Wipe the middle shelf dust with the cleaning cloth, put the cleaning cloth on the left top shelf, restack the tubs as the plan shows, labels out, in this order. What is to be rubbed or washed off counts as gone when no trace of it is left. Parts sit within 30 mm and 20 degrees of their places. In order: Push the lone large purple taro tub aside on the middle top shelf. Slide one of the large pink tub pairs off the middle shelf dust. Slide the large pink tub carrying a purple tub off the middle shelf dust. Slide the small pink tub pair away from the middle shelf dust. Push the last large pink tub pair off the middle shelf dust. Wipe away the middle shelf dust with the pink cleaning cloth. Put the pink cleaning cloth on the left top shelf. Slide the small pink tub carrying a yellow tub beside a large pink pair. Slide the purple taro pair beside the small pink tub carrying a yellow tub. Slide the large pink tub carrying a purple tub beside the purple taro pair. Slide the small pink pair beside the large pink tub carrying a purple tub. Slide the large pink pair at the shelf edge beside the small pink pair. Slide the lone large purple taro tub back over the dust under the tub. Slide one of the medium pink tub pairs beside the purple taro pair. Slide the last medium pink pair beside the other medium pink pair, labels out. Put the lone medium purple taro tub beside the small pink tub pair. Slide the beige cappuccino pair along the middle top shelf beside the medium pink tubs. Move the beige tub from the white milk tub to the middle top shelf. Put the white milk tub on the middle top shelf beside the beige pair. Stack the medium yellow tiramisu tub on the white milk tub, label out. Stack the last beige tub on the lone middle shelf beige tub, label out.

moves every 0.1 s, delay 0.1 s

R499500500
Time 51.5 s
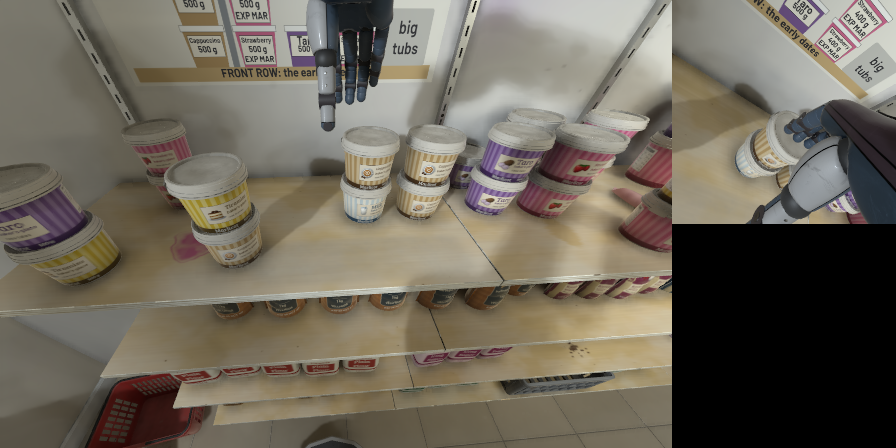C541 R503516316500600500514500599080t513490603i518589604m503590605r489590602l476588586e554482252 E509541

R499497500
R499490500e500491500
R498482500e500482500
R498476499e500475500
R498477499e500476500
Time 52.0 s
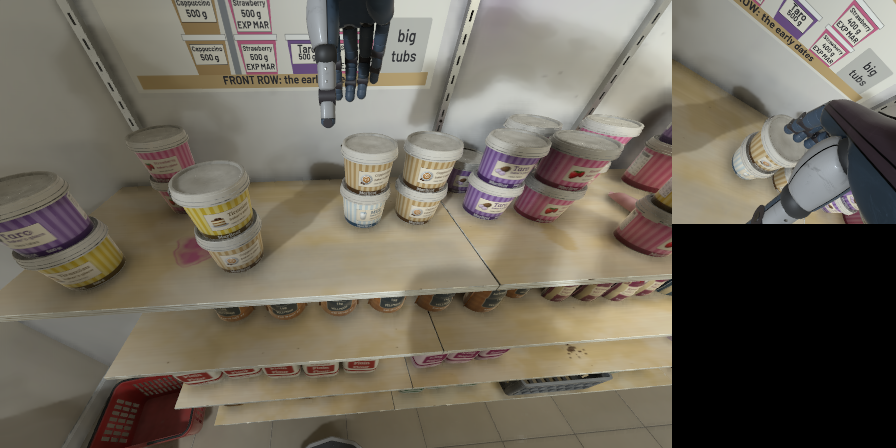C541 R503516316500600500514500599080t513490603i518589604m503590605r489590602l476588586e554483252 E509541

R499482500e500479500
R499490500
hold
R499500500
hold
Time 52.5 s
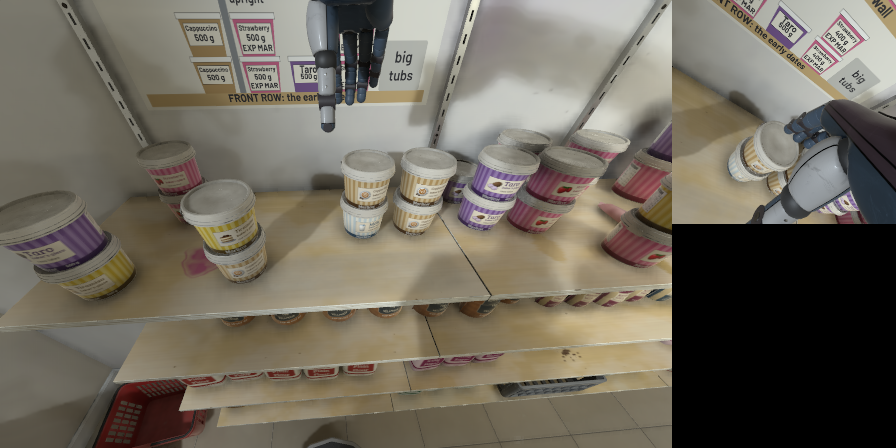C541 R503516316500600500514500599080t513490603i518589604m503590605r489590602l476588586e554482252 E509541

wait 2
B500497499
B501491497
B502484495
B502478494
B503472492
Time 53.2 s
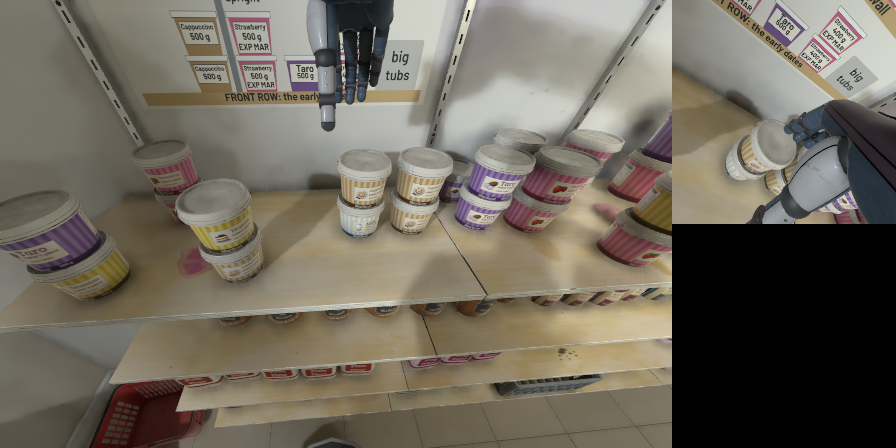C541 R503516316500600500514500599080t513490603i518589604m503590605r489590602l476588586e556482252 E509541

B503466490
B504460488
B504455486
B505450485
B505446484
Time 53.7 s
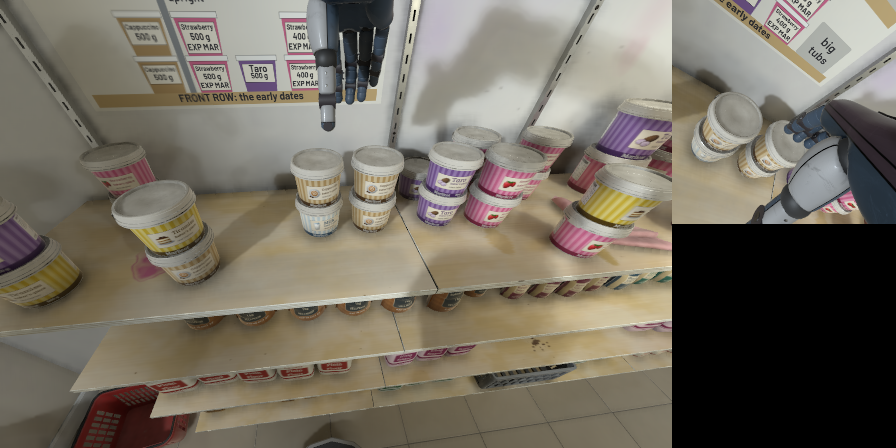C541 R503516316500600500514500599080t513490603i518589604m503590605r489590602l476588586e555482252 E509541

B506442483
B506439482
B506436481
B505434480
B506433480
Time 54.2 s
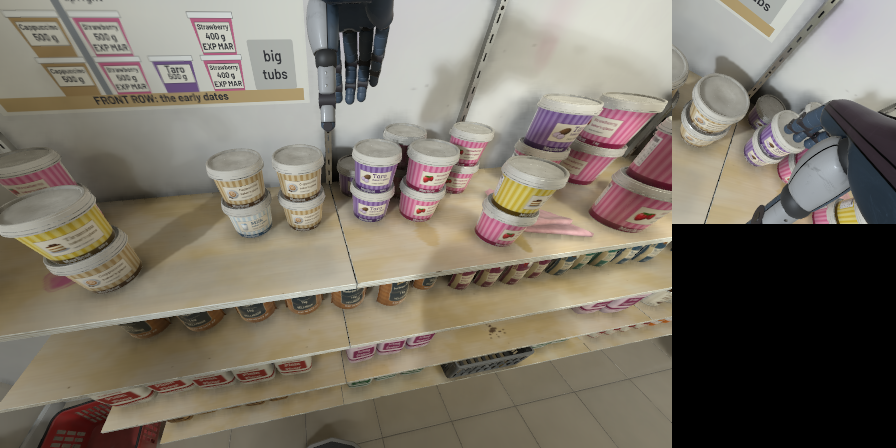C541 R503516316500600500514500599080t513490603i518589604m503590605r489590602l476588586e555482252 E509541

B506431480
B506432480
B506433480
B506434480
B506436480
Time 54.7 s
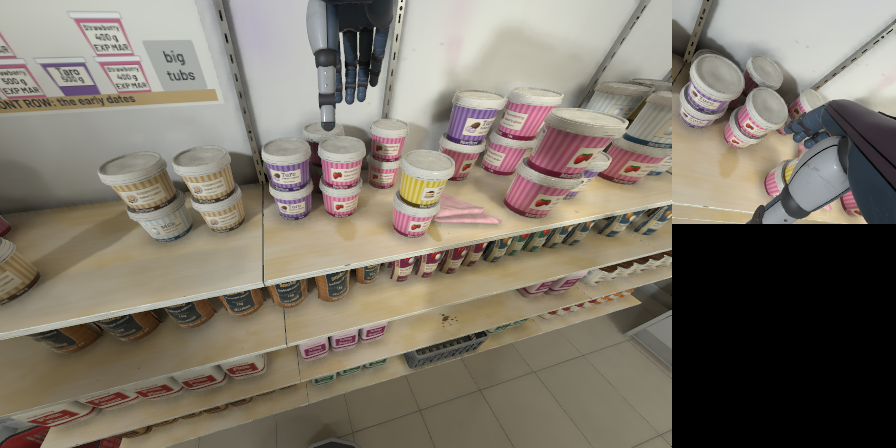C541 R503516316500600500514500599080t513490603i518589604m503590605r489590602l476588586e554482252 E509541

B506439481
B506442483
B505445484
B504449485
B504455486
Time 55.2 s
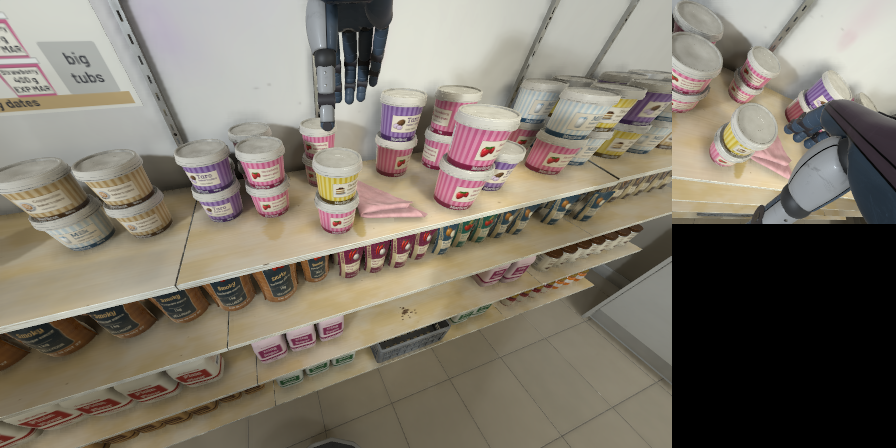C541 R503516316500600500514500599080t513490603i518589604m503590605r489590602l476588586e554482252 E509541

B504460488
B504465489
B503470491
B502477493
B502483496
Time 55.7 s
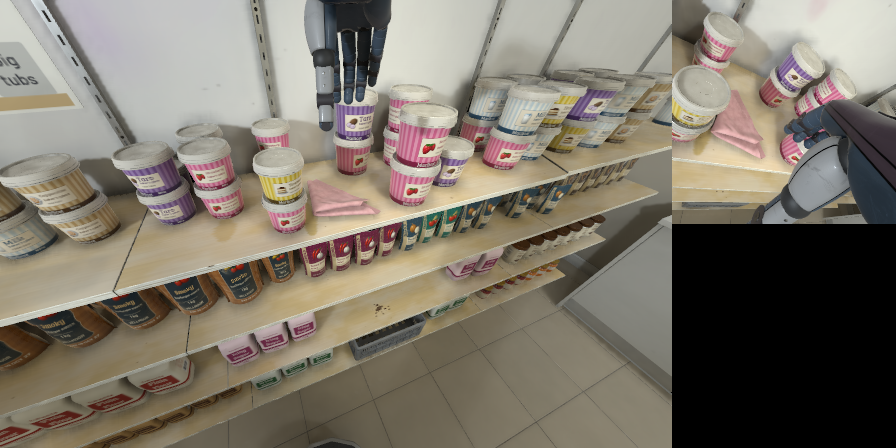C541 R503516316500600500514500599080t513490603i518589604m503590605r489590602l476588586e553482253 E509541

B501490497
hold
hold
hold
hold
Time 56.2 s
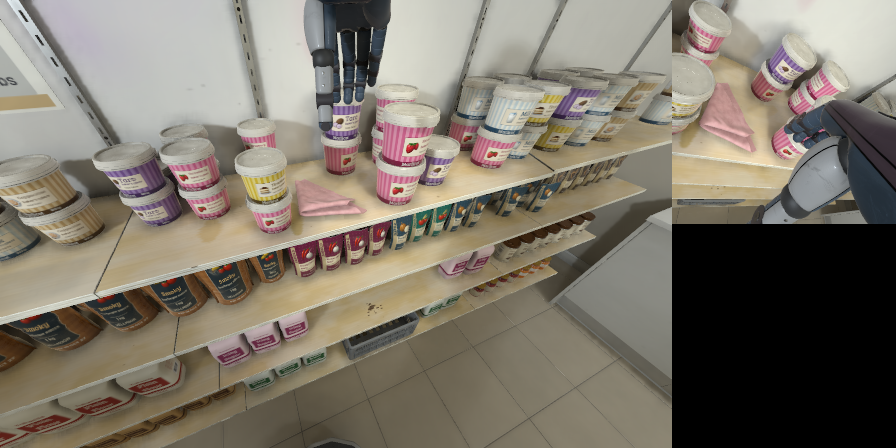C541 R502516316500600500514500599080t513490603i518589604m503590605r489590602l476588586e553482253 E509541

hold
hold
hold
hold
hold
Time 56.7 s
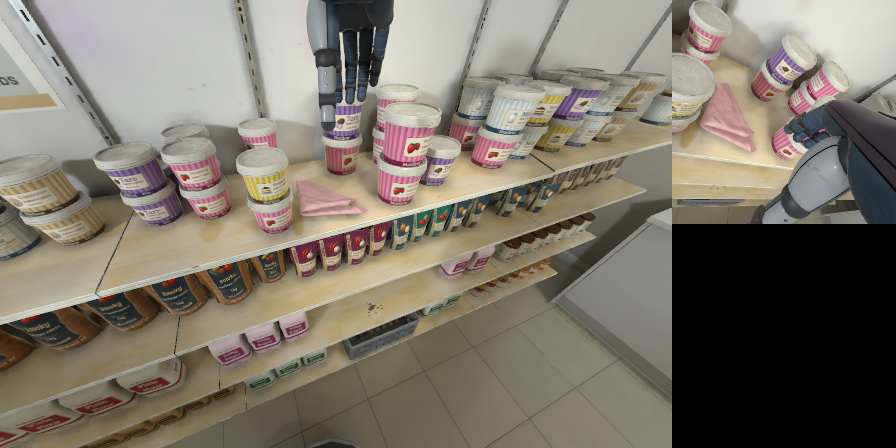C541 R503516316500600500514500599080t513490603i518589604m503590605r489590602l476588586e554482252 E509541

E500496
E498478
E496453
E495434
E495437
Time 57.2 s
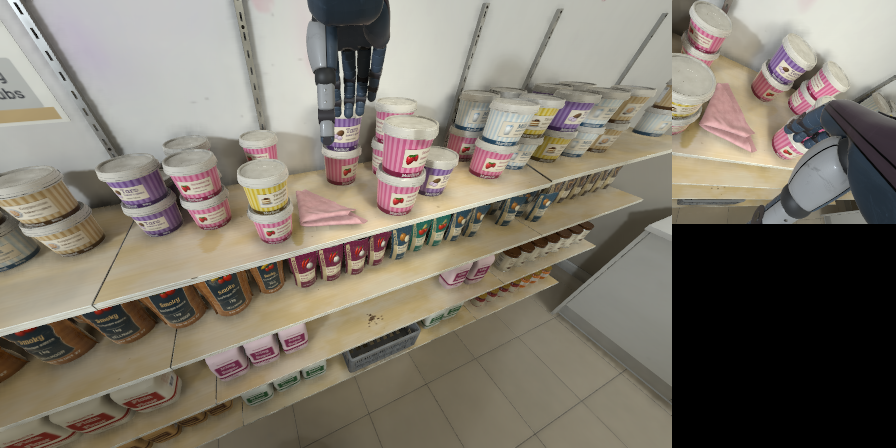C537 R503518315500600500513500599080t513490603i518589604m503590605r489590602l476588586e554484252 E508538

hold
hold
hold
hold
hold
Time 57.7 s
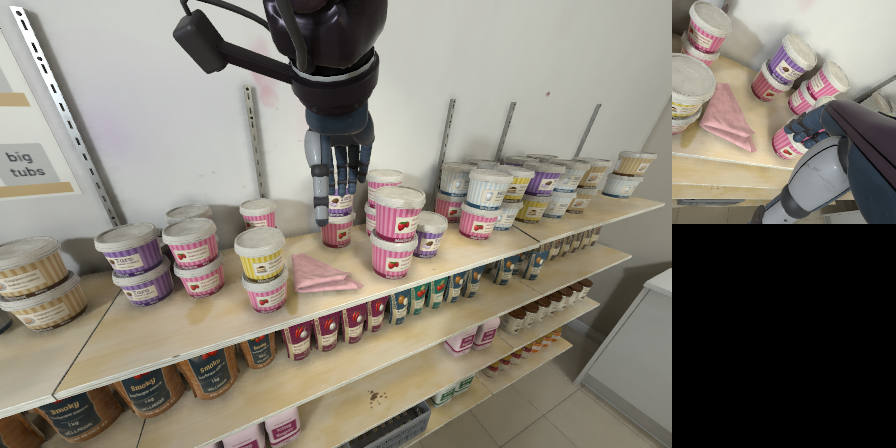C525 R501522314500600500511500599080t513490603i518589604m503590605r489590602l476588586e554488252 E507525

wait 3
R498500499499501502500
R496501497498502507500
R493502495495504514500e508501498
R490502493493507521500e511501497
R487500491490510528500e514501497
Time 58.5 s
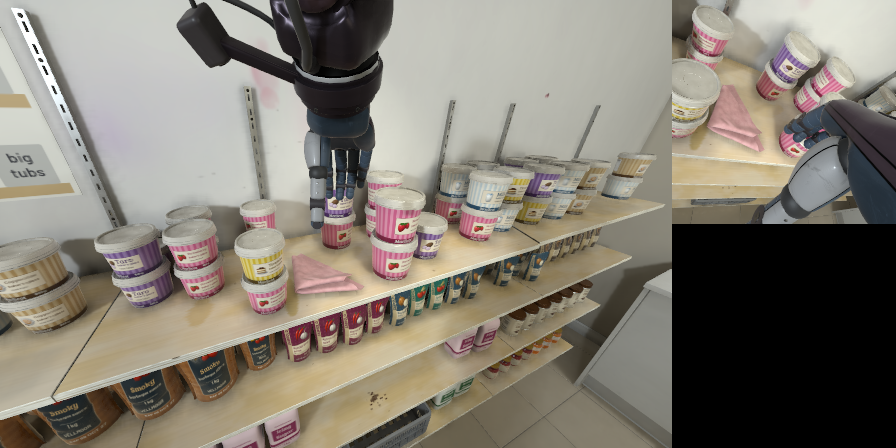C525 R500523313491600497514504599080t513490603i518589604m503590605r489590602l476588586e556489252 E507525

R484496489486513534500e519503497
R483490488482517540500e522504497
R483483489478521545500e525505496
R485474491474524550500e528507495
R489466494469527554500e530509494
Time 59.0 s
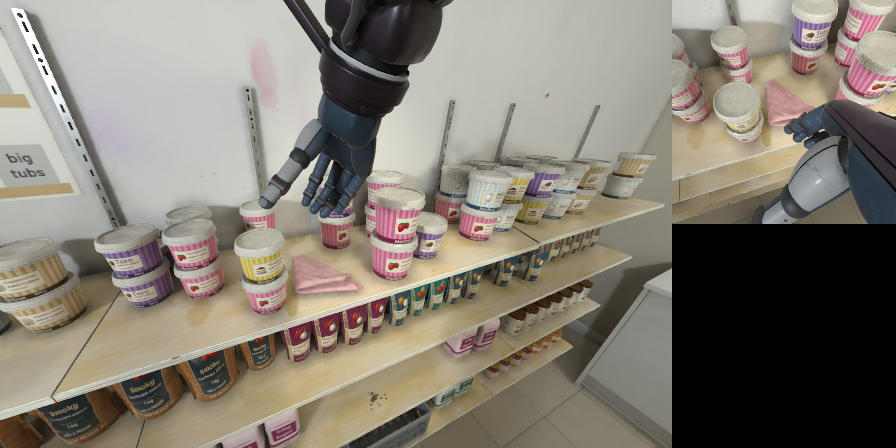C525 R491519307436575484524540588080t513490603i518589604m503590605r489590602l476588586e564490250 E507525

R497456500463529558500e532511493
R508451507458530559500e533512493
R520449515452531561500e534514492
R534451522447530562500e534516492
R547458529442529564500e534519491
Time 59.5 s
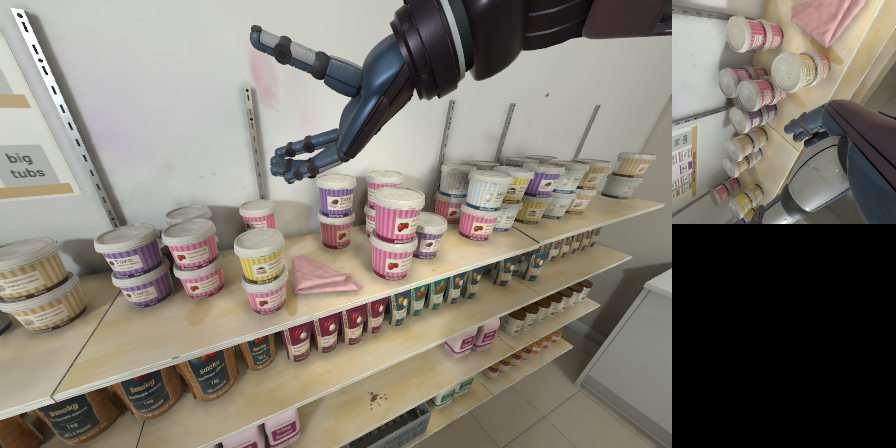C525 R490496309402484509488593535080t513490603i518589604m503590605r489590602l476588586e579495247 E507525

R558469533439526565500e534520491
R566484535438523564500e532522490
R569500534438520563500e531523490
R569515531438517563500e528524490
R563528525440514561500
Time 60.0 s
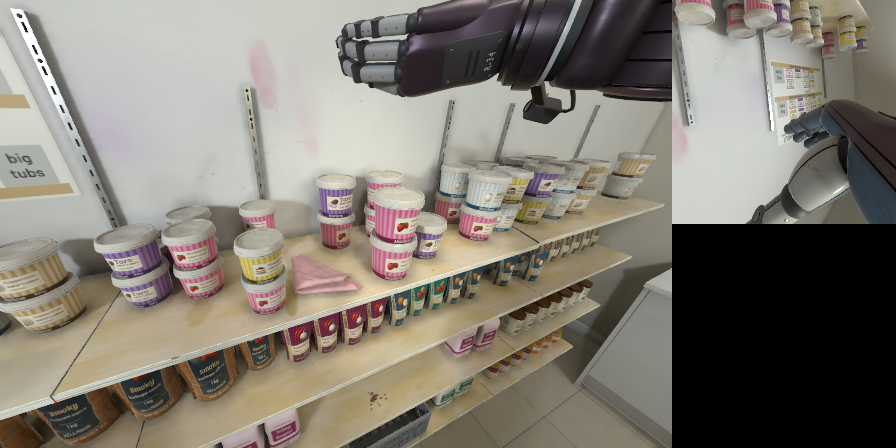C525 R521482328465457583409535480080t513490603i518589604m503590605r489590602l476588586e594505243 E507525

R556538519443512559500
R546544512446510555500
R537547505450508551500
R527544500456507545500
R518541495461506540500
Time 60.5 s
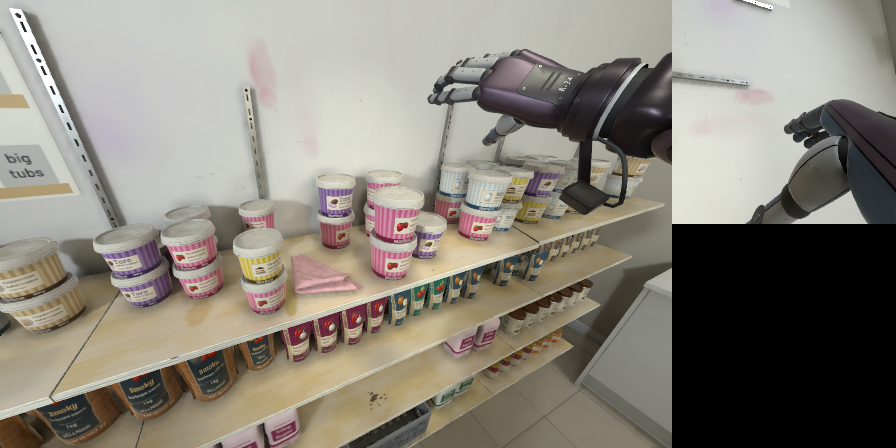C525 R548502337490533594423437514080t513490603i518589604m503590605r489590602l476588586e605515238 E507525

R512536494466505534500
R507530493472503528500
R504523493478502522500e507511496
R501515494485501515500
R499508496491501507500
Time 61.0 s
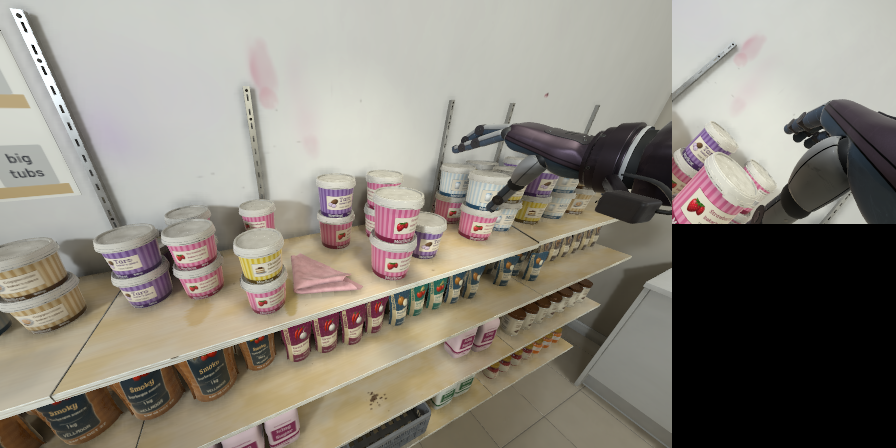C525 R554520333467568566466426558080t513490603i518589604m503590605r489590602l476588586e610523236 E507525

hold
R498501500499500500500
hold
hold
R498499500
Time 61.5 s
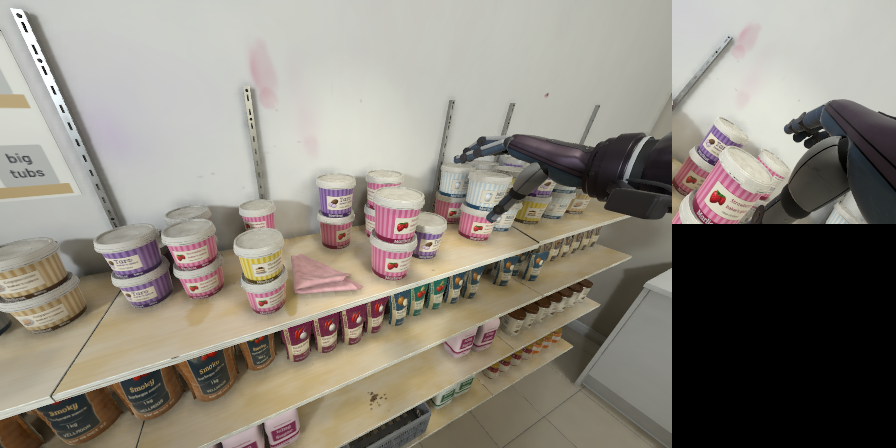C525 R555523332463570560471429564080t513490603i518589604m503590605r489590602l476588586e611524236 E507525

hold
hold
Rt500496499i500505498m500502499r500501500
Rt499489494i500512493m500509495r500505497l500502498
Rt500483489i500516490m500512492r500513492l500506496
Rt500483488i500515489m500518488r500515490l499513490
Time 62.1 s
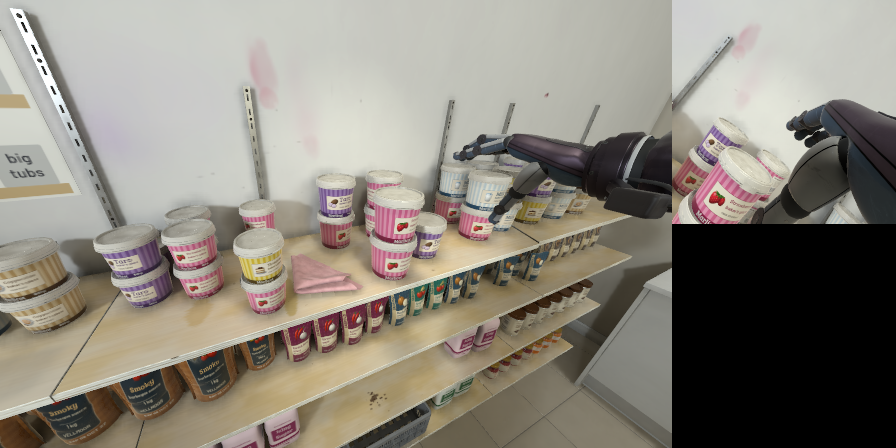C525 R554523333463570561471429564080t512483600i518596601m503594603r489593601l477588585e611524236 E507525

Rt500489490i500512490m500513490r500515489l498515487
Ri500508492m500509493
Ri500504496r500506495
Rt501499499l499504496
R499501501500500501500t501504505i500489508m500491507r500491507l502492508
